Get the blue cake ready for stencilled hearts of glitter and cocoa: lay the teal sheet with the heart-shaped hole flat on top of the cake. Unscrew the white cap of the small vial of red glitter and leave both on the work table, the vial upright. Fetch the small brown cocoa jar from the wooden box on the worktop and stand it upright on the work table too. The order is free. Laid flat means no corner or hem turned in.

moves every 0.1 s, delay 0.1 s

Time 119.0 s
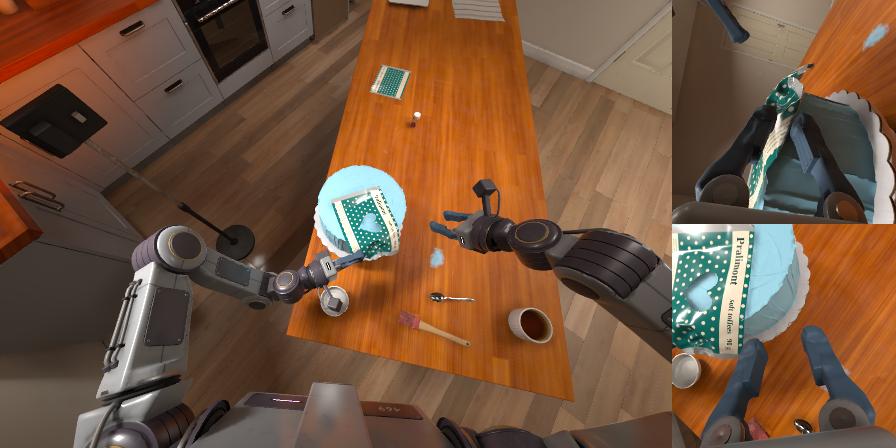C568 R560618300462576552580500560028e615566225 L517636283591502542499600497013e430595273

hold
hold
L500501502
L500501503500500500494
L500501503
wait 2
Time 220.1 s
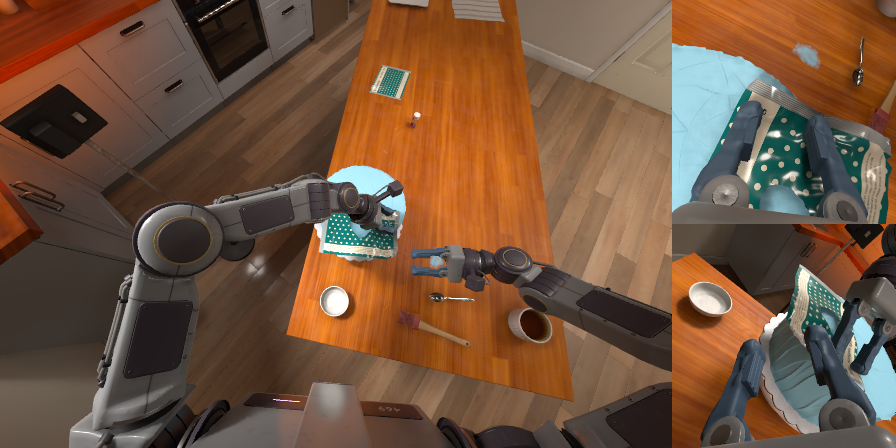C568 R546628279407535509479427565034e610562233 L537634306570571502503500400034e454567272

R500492509490507482500 L501500513
R499493509490507482500 L500500513
R499493509490507481500 L501500513
R498494510490507481500 L501500514
R498496511490507482500 L501500513
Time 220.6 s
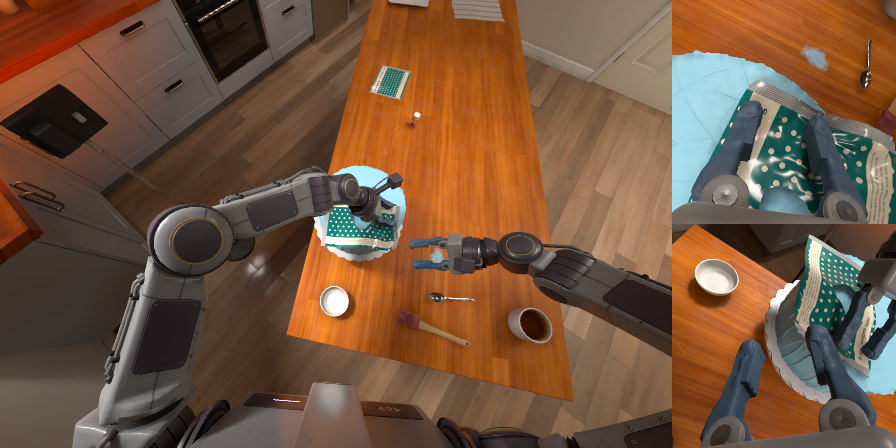C568 R545625283421560511469445578034e601547233 L537634311570571502503500400034e456570272

R496498512490507482500 L501500513
R495499513490507482500 L500500513
R494501514491507482500 L501500513
R494503515491507482500 L501500513
R494505516490508482500 L501500513
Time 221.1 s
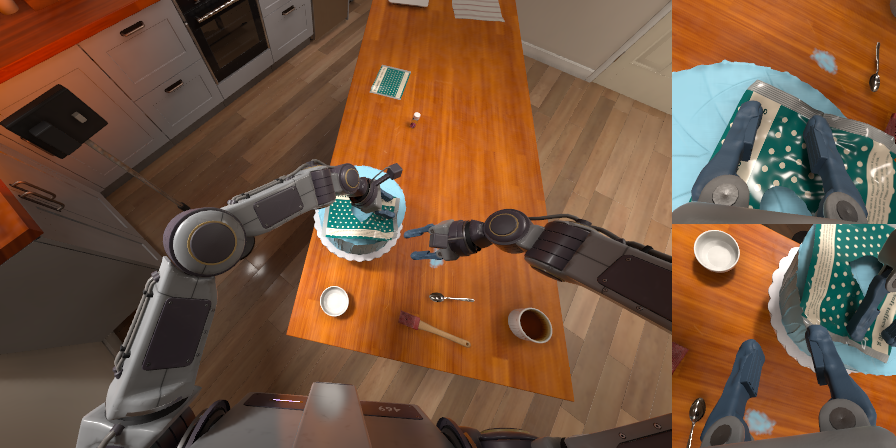C568 R543624289442581508466467588034e587539238 L537634317570571502502500400034e458573273

R493506516490508481500 L501500514
R492507517490507481500 L501500513
R492507517490507482500 L501500513
R492506517490507482500 L501500513
R492506515491507483500 L501500512
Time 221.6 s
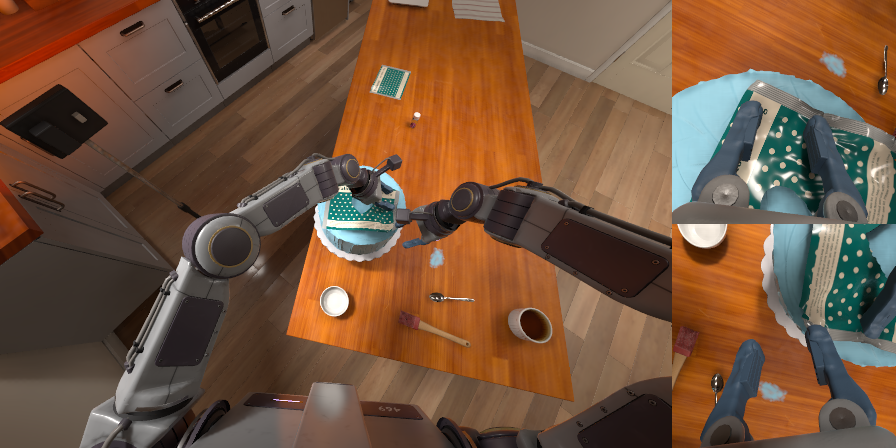C568 R540627296467594500470490595034e570538247 L537634323570571502502500400034e462578273

R494504510494505488500 L500500509
hold
hold
hold
hold
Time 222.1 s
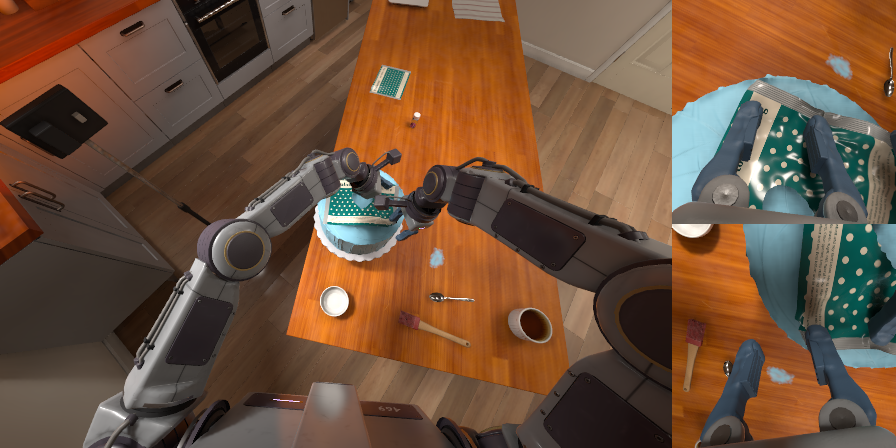C568 R538628299480598495475500597034e564539250 L538634325570571502503500400034e464581272

L500500500
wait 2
R500501500500500499500
R499504502501498495500 L500501500
R498507503503496490500 L500502500
R498509503503495490500
R498510501502496492500
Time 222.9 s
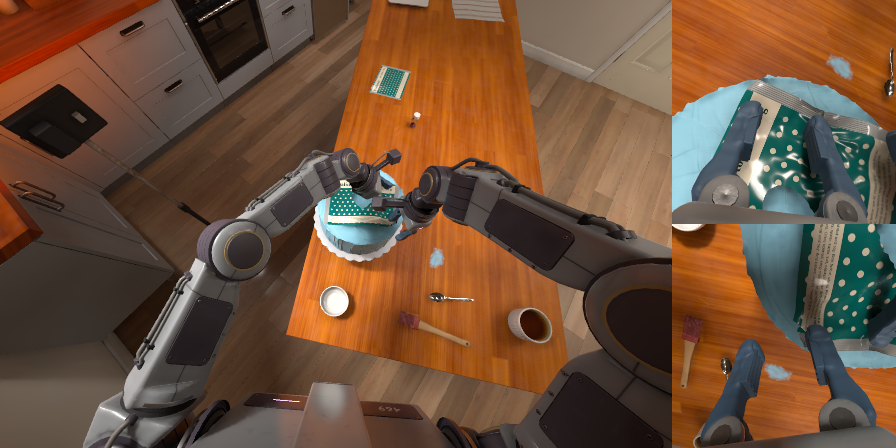C568 R538630300487599496472500596034e558539251 L538634325571571502503500400034e464581272

R500509500
R500508499
R500507499
R500507499
R500508499
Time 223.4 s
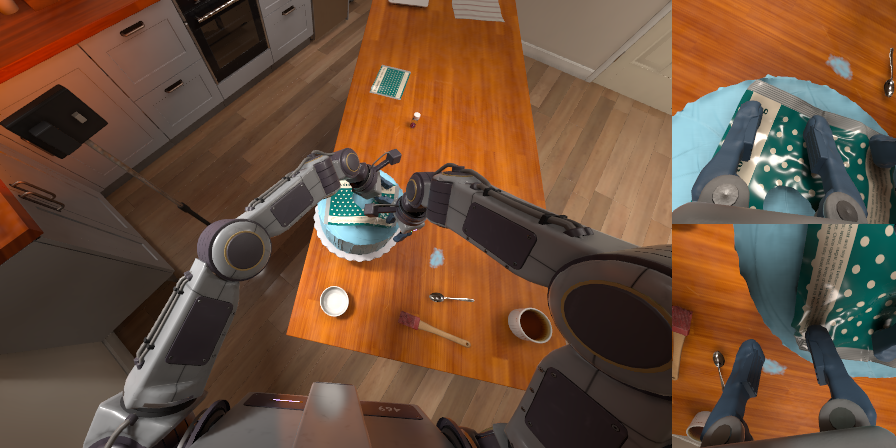C568 R538633300492600497470500595034e556541252 L538634325571571502503500400034e464581272

R500507498
R500505499
hold
R500502499
R500502499500500500500
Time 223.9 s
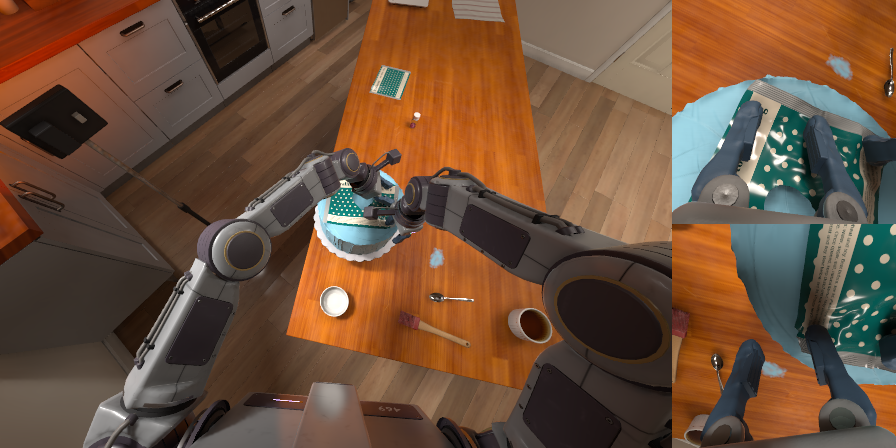C568 R538635299492600497470500595034e556541252 L538634326571571502503500400034e464581272

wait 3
R500502498
R500501497
R501501496
R501501495
hold
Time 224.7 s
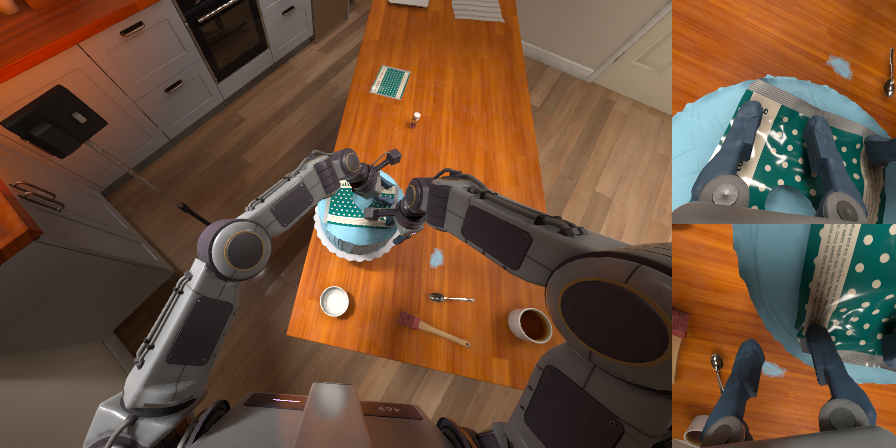C568 R538635299492600498470499595035e556541252 L538634325571571502503500400034e464581272

hold
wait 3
L500501500
R500501498 L500500499
R498501495 L498500496
R497501491 L497500492
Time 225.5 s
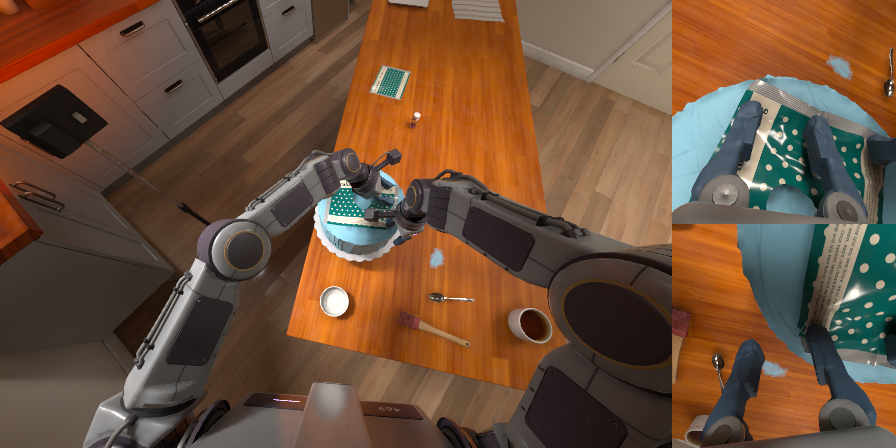C568 R538635298492600498470500595034e556541252 L537634325571571502503500400034e464580272

R496501488 L496500490
R495501488 L495500488
R495501488 L495500488
R495500488 L495500488
R496500487 L495500488
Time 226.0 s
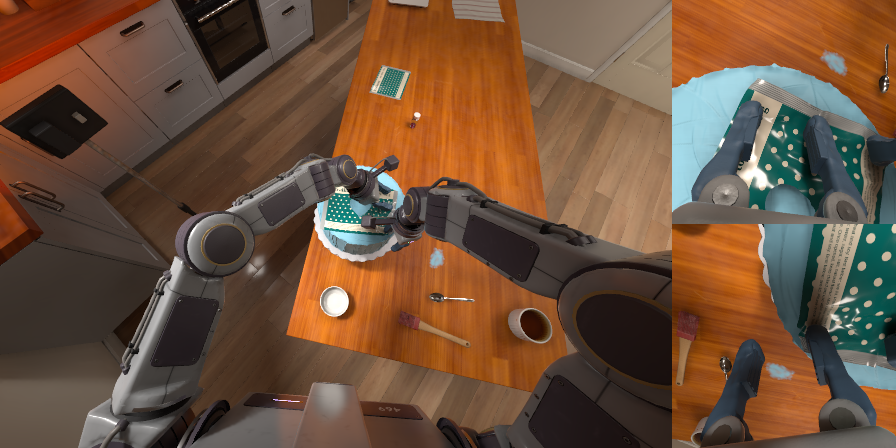C568 R536635293492600498470500595034e556539250 L536634320571571503503501400034e458575273

R496501488 L496500489
R497501492 L497500492
hold
hold
hold
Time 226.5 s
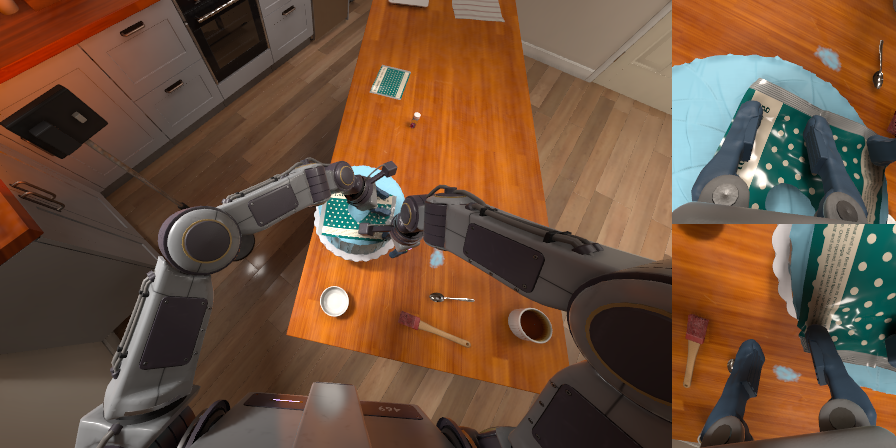C568 R535635290492600498470500595034e556537248 L534634317570571502503500400034e456572273

L500501500
hold
R502501499500496500500 L500501500
R503501498500492499500 L500501500
R504501497500489499500
R504501497500489499500
R505501497500489499500
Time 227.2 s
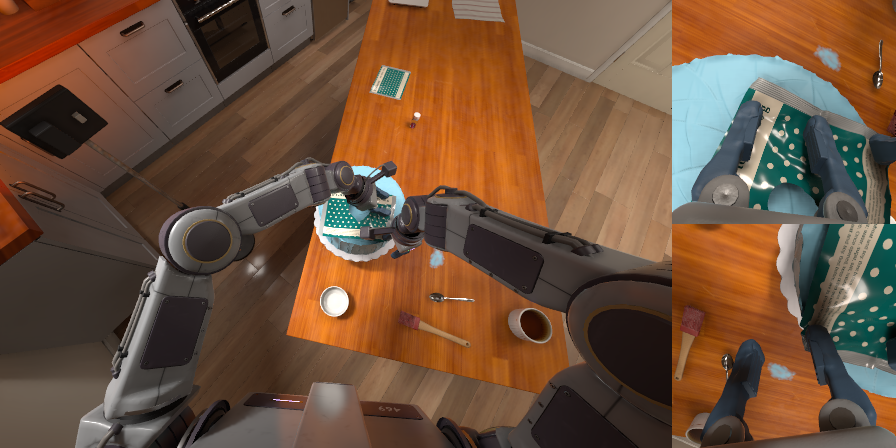C568 R536635290493600497460500591035e555537248 L534634317571571502503500400034e456572273

R505501496500489499500
R505502496500490499500
R504502496500492500500
R503502497500495500500
R502502497500497500500
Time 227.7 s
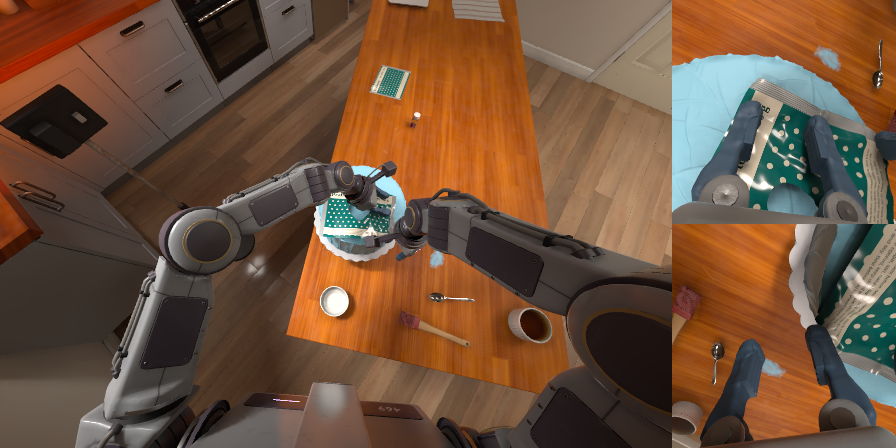C568 R538636288494600497448500585034e555536247 L534634317571571502503500400034e456572273

R502504498
R501505498
R501506498
R500505499
R500504499
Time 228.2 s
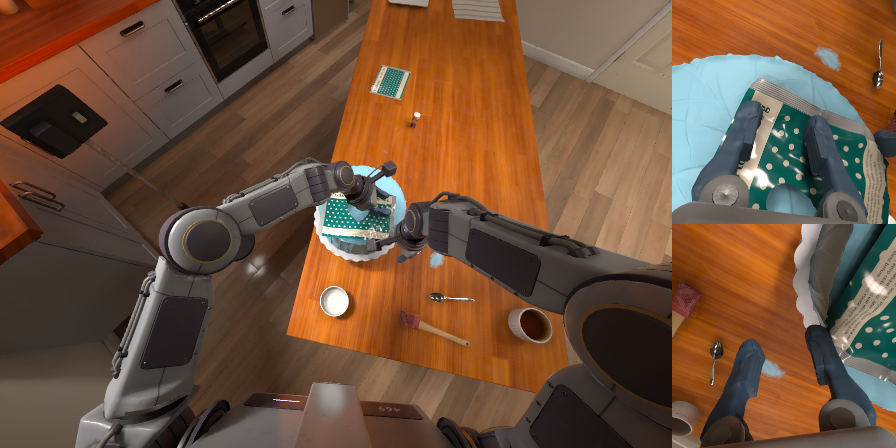C568 R539638287494600497447500585034e555537248 L534634317571571502503500400034e456572273

R500502500
hold
hold
R502499497
R504497494
R505495493
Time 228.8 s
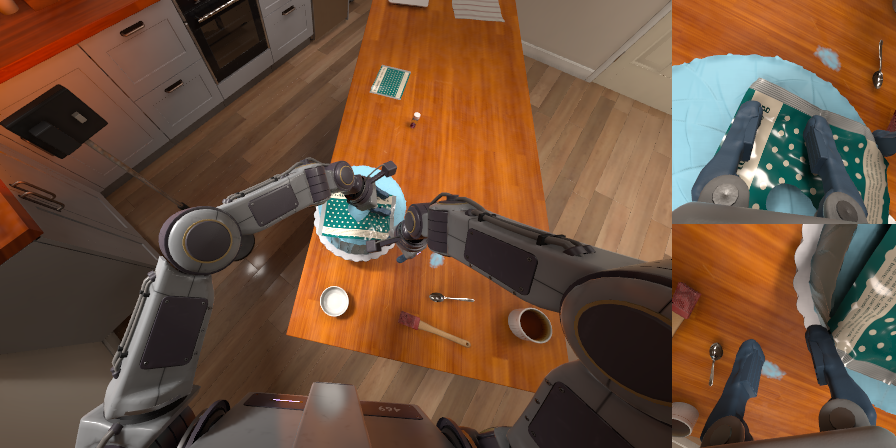C568 R539638287494600497447500585034e555537248 L534634317571571502503500400034e456572273

R504493493
R503490495
R502487497
R501485498
R500486499
